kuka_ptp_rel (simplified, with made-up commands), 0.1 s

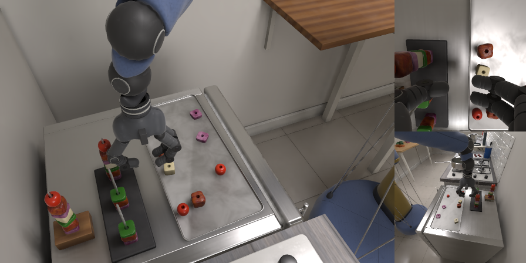R joints 98 16 -119 68 -67 16 -37, 951 -115 933, 1 0 -100, -100 -1 -1, 34, tips 0 -29 159, 15 27 160, -15 28 160. Torso joints 776. Camera 971 361 1548, -20 -64 -74, -95 31 -1

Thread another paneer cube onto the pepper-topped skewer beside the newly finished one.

PTP_REL {A1 -0.48, A2 1.83, A3 1.12, A4 3.12, A5 -0.03, A6 -1.83, A7 4.47}
GRIP(34.6)
